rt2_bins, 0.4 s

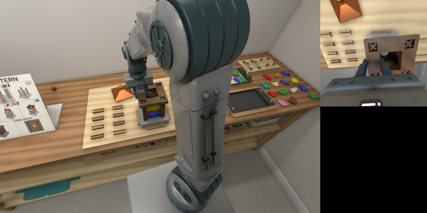R 458 82 192, 0 0 -100, -6 -100 0, 36. Camera -4 128 681, 60 -18 -78, -29 -96 0

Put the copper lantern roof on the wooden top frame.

0 128 128 128 128 128 128 131
